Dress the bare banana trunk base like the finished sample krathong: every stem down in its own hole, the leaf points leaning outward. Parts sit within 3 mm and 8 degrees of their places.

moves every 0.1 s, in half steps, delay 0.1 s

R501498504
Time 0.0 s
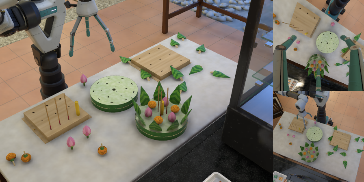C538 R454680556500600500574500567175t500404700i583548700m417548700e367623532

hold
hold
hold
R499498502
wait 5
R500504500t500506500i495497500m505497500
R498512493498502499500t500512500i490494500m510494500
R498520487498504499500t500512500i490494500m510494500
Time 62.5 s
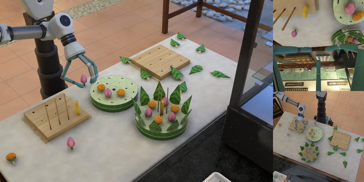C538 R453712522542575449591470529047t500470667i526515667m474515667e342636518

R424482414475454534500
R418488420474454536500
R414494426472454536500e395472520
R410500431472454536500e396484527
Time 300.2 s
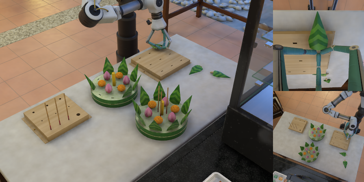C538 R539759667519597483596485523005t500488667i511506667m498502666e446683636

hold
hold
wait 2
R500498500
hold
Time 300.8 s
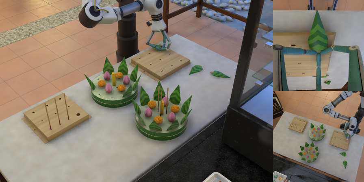C538 R539760667519597483596485523005t500488667i511506667m498502666e446683636

hold
Rm500499500
R501498502
hold
Ri497497498
Ri498498499
Rt500501500i499499500
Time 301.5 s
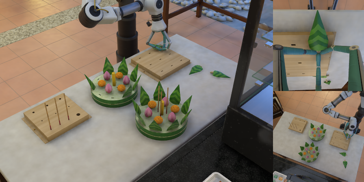C538 R539760667519597483596485523005t500488667i511506667m497501666e446683636

Rt500499500i501500500
Rt500498500i501500500m499501500
Rt500497500i502501499m498502500
Rt500497500i502501499m497502500
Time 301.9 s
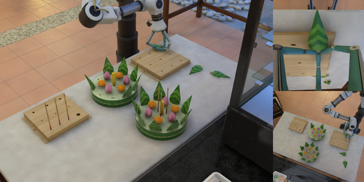C538 R539760667519597483596485523008t500486667i512507668m496502666e446683636

Rt500494500i505502500m493504500
Rt500494500i503501500m490505501
Ri501500500
Rt500497501i499500500m495503501
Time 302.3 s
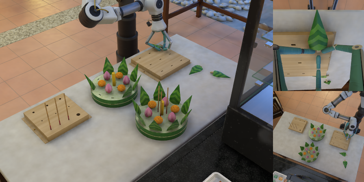C538 R539759667519597483596485523022t500481666i516509667m487507667e446683636

hold
Rt500498502
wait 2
R508476494t500500501i499500500m501500500
R522456484t500503498i496498498m504498498
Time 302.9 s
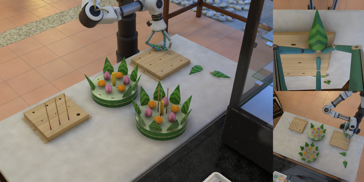C538 R539759667519597483596485523023t500480667i515509667m485509667e446683636

R557448465504504507500t500502499i501500500m499500500
R589460454510508516500t500501500m498501501
R616478448514516523500
R626490449515522526500e642476506
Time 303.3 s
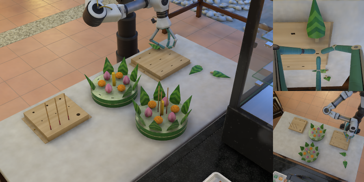C538 R549752661513598486598489520022t500482667i515508667m485509667e460679633

R628498451516528524500e643478518
R626500451516534517500e635482529
R624506450512538510500e621486537
R620510449510540503500
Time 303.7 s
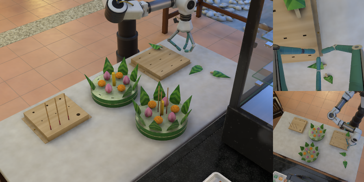C538 R570752652498600495600502502023t500482667i516509667m485509667e485676638

R612522448506538495500
R595532448505536491500
R558546455500526492500
R522548463
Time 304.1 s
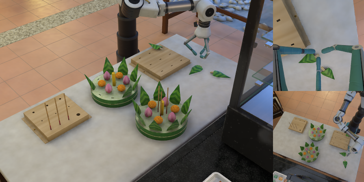C538 R589757644498600501598502479023t500482667i516509667m485509667e500675646

R498538479497504495500
hold
hold
hold
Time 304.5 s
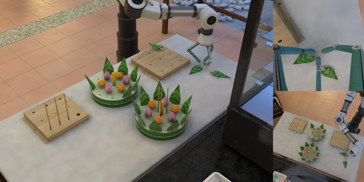C538 R591763640500600500597500476023t500482667i516509667m485509667e499677647

hold
R499500502
R498504499
R496508499
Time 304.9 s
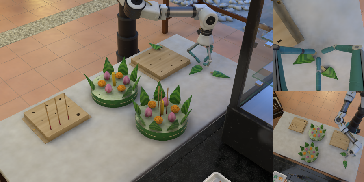C538 R590763640501600500597499476023t500482667i516509667m485509667e499677647

R496510499499502502500
R496510499
R496510499
R494510498
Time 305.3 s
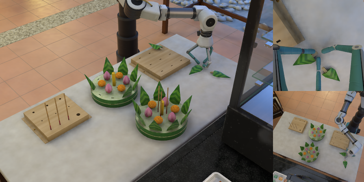C538 R590765639500600500597500475023t500482667i516509667m485509667e499678648

R494508498
R495506496
R496504499
R498504499
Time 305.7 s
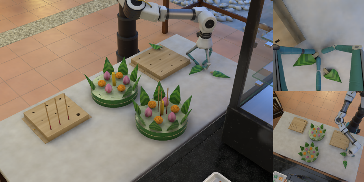C538 R589767638500600500597500475023t500482667i516509667m485509667e499679648

R499504502
R499504502
R499504504
hold
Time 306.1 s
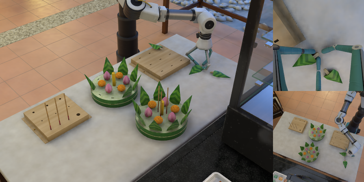C538 R589768638500600500597500475023t500482667i516509667m485509667e499679648

R499498502t500500501
hold
hold
Rt500499501
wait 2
Rt500503501i497499500m503498500
Rt500505500i496498500m504497500
Ri496498500m504497500
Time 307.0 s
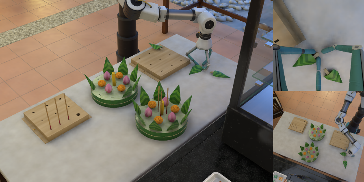C538 R589768638500600500597500475019t500484667i514508667m486508667e499679648

Rt500505500i496498500m504498500
Rt500500501i496498500m501500500
Rt500499500i496498500
Ri496498501m499500500
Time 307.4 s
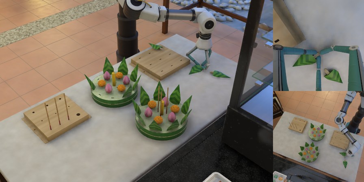C538 R589768638500600500597500475011t500488667i509505667m489507668e499679648

R501500504i496498500
Ri496497500
Rt500501500i499499499m502499499
Rt500503499i497498498m505497498
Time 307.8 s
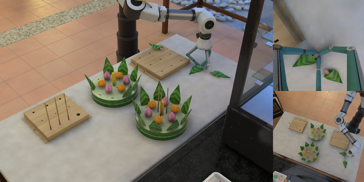C538 R589768638500600500597500475008t500487667i504503667m488507668e499679648

R499500502
R499500502t500503499i497498498
hold
hold
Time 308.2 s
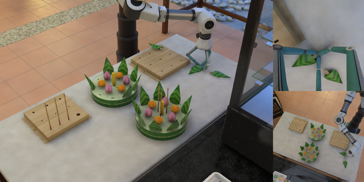C538 R589768638500600500597500475006t500488666i504502667m490506667e499679648

hold
hold
R501502502
R501500502
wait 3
R496474501
R489448496500502500500
R467420486500508500500
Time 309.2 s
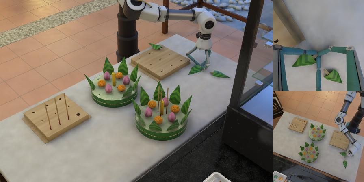C538 R588766638500600500597500475006t500488667i504502667m490506667e497678646

R441408476500514500500t500501500i499499499m502498499
R419402465500518500500
R406402459500522500500t500502499
R400406457500524500500m503498498e404468446
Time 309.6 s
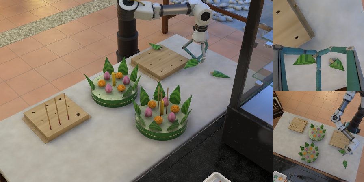C538 R578751633501600499594499467006t500488667i504502667m490506668e483674637

R396412456499524502500i498498499e402464451
R393416453501526502500t500503499m504498498
R391420452501528502500
R389426452501528502500
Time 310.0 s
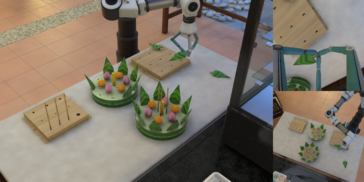C538 R560736624501600499588499453006t500488667i504502667m490507668e465669629

R387432451501530502500
R385438450502530501500
R384442450502532501500t500501499i498499499m502498498
R382448449500534500500
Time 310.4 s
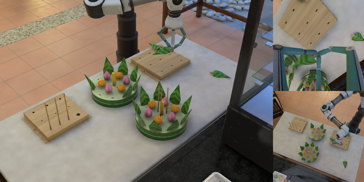C538 R540724615501600500578499438006t500488667i504502667m490507668e447664626

R380454447499534502500
R380464447499536502500i499499499e393460507
R378470446501536502500
R378478446499538502500
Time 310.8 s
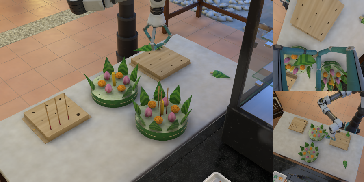C538 R519717605501600499564499423006t500488667i504502667m490506667e428657627

R376484447499538502500
R377490446499538502500
R377496446500536500500
R377504446500536500500
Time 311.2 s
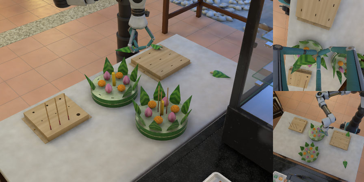C538 R498715595500600499544500410006t500488667i504502667m490506667e411651631

R377510446500536500500
R377518446500538500500
R377524446499536502500
R378530446499536502500
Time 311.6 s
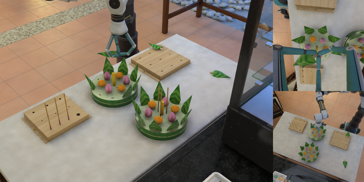C538 R476718585500600500523500403006t500488667i504502667m490506667e398645637

R380534447498534501500
R380540447498534499500
R380546449498532499500
R382550449498530499500
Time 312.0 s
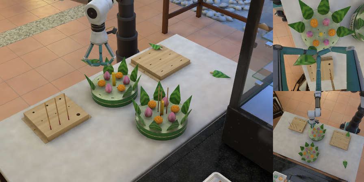C538 R455724574500600500503500400006t500488667i504502667m490506667e391640642

R384556450498530501500
R385560450498528501500
R388564449498528501500
R391570452498526499500
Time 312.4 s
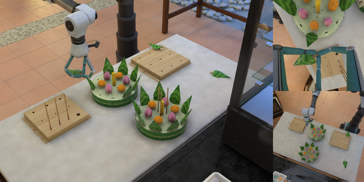C538 R434735565500600499485499401006t500488667i504502667m490506667e389640643

R399578455500524500500
R415588464498520501500t500502499e531544482
R437594474498516501500t500503499i498498499m503499498e537552480
R464584487m504498498e534548483
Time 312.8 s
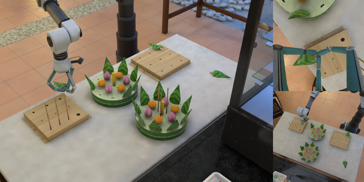C538 R418750557500600500471500404006t500488667i504502667m490506667e393646641

R484566497e532544485
R497538503
Rt500502499i498499499m503498498
R501500504m502498499
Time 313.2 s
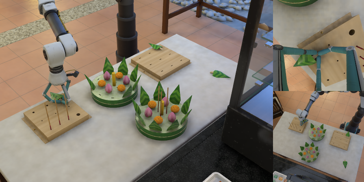C538 R414761555500600499468499405005t500489666i504502667m490507667e396651640

Rm503498499
Rm503498498
Rm503498499
Rt500501500i499499500m501499500
Rt500499500i501500500m499500500
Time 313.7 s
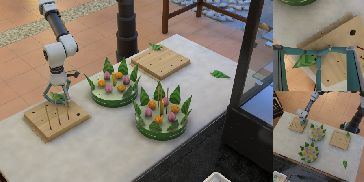C538 R414761555499600499468499405006t500489666i504502667m490507667e396651640

Rt500498500i501501500m499501500
Rt500498500i502501500m498501500
Rt500497500i503502500m497501500
Rt500494501i507504501m495503501
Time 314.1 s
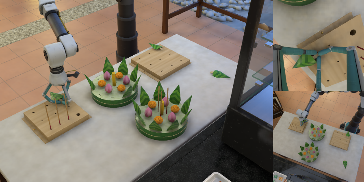C538 R414761555499600499468499405009t500487665i506503667m488508667e396651640

Rt500493502i512507501m494502501
Rt500493502i512507501m495502501
Rt500494503i509505501m496501501
Rt500498502i502501500m500500501
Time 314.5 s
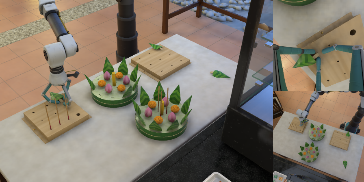C538 R414761555499600499468499405027t500481666i518511667m483510667e396651640

Rt500500501i497498499m503498499
Rt500502499i493496498m505497498
hold
R501500502500500500500t500502500
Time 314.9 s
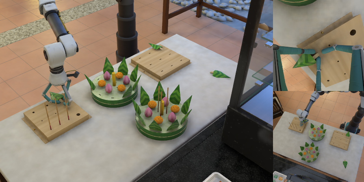C538 R414761555499600499468499405019t500483665i513507666m487508666e396651640

Rt500502500i498499499m502499499
Rt500499503i503502502m498501502
Ri503502502
R501494502t500495504i505503502m495503502
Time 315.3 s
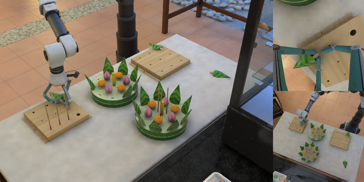C538 R414761555500600499468499405019t500484666i514508667m486508667e396651640

R506476495501500498500t500488503i508505501m492505501
R505454489502498494500t500486502i508504500m492504500
R476438482504488480500i505503500
R444438485505480462500t500500499
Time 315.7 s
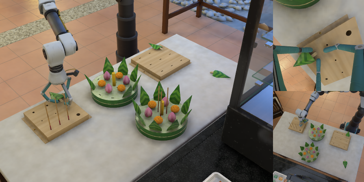C538 R414755553503600500470501405041t500470669i523513668m478513668e396650639

R428454516503474442500t500503499
R434470551498476432500t500503499
R445480577489482428500
R452484582479492427500
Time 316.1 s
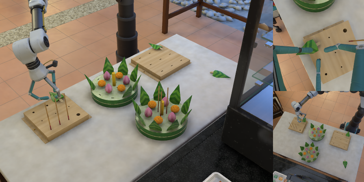C538 R405749558539592504486510401040t500473667i523513668m477513668e392647642

R459490561471502439500
R457496537467510452500
R458500521466514462500
R466506517469514472500
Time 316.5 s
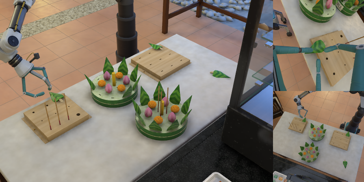C538 R399748564566574486484496401040t500473667i523513668m477513668e386647647

R480508519478512483500
R490502518485510493500
R500496515489508496500
R508492509487508494500
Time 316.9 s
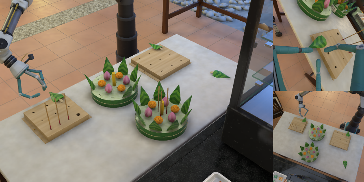C538 R394751566569569476479487403040t500473667i523513668m477513668e382648651

R508492509488510492500e474520538
R506492508488510492500e473526540
R503492511489510495500e473522540
R495496515490508499500e477520535
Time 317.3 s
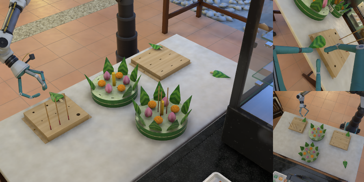C538 R395751565570564468473482405040t500473667i523513668m477513668e377649657

R493498517489506501500e479518533
R495500517490506499500e484520531
R495498515490506499500e485522529
R501506523487508500500e476522543
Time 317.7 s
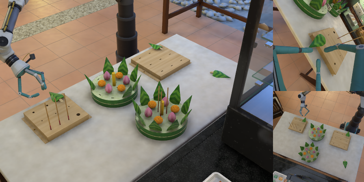C538 R393752567568562462470476408040t500473667i523513668m477513668e373650663

R510516536480512502500e463520574
R516526551475516505500e454528597
R520524552472518508500e457536608
R530518526477514508500e477542575
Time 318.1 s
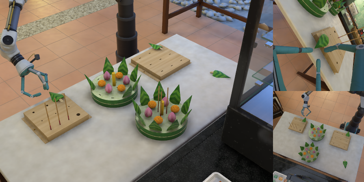C538 R394756572563558448463464414040t500473667i523513668m477513668e365653678

R538512499486510504500e497544537
R533506487493504502500
hold
R506498500
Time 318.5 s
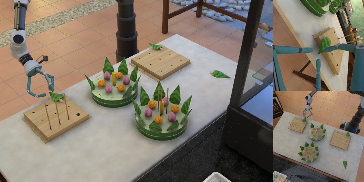C538 R399758571560555442460458418040t500473667i523513668m477513668e364657683

hold
hold
R511496491508502494500e512516481
R521496479514502488500e521524467
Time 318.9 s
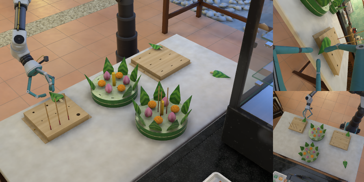C538 R399758571560556443460459418040t500473667i523513668m477513668e364657683

R533496468515502486500e526532462
R536498465e527534466
R532498470506500495500e525532474
R526498477e521528479
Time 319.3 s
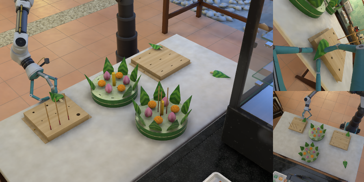C538 R405758565563555446457467416040t500473667i523513668m477513668e368662678

R517498486
R510496495
hold
hold
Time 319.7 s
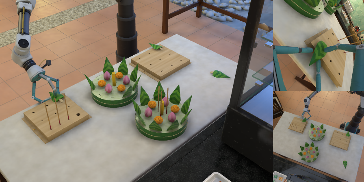C538 R407758563564556446457468416040t500473667i523513668m477513667e369663677

hold
Rt500506500i495497500m505498500
Rt500511500i490494500m510495500
Rt500512500i490494500m511494500
Rt500501499i499499499m501499499
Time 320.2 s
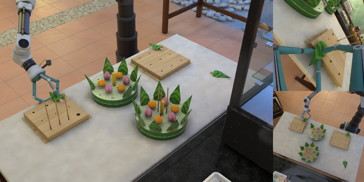C538 R407758563564556446457468416022t500484668i517510669m485508667e369663677

Rt500500498i496498497m501500498
Rt500501497i495497496m501500497
R501494502t500504499i494497498m504498499
R501486504t500503499
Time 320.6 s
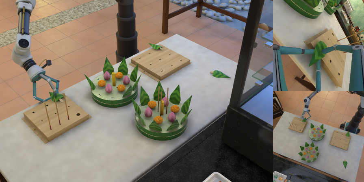C538 R407758563564556446457468416021t500483666i516509666m485508666e369663677

R503480503i496497499m503499499e500506506
R503476503t500501500i497498500m502500499e500506508
R503476503t500501500e500508513
R501474502e500504508
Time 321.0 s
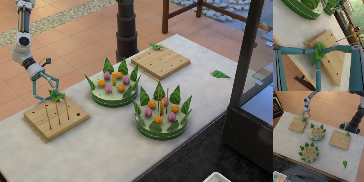C538 R407755563564556446457468416018t500484666i514508667m487508666e368662679

R501474502t500503499i497498499m502498499e500504508
R501474502e500504508
R501474502i497498499m503499500e500506506
R503474503t500502500i497498499e500506506
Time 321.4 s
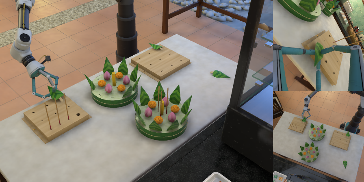C538 R407751563563556446457468416014t500487666i512507666m488506666e367662681

R501470502i497498499e500506508
R503466503t500502500i497498499m502499500e498508512
R512452502500492500500i496498498m503499499e502512507
R530438499500478500500e512518489
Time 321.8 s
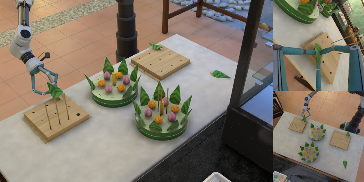C538 R408746563564556447458468415012t500488666i511507667m489506666e365661684

R552432495502458501500e527518454
R571438492501440502500e544506409
R574452491501434504500e556492383
R562464494498440506500e558482384
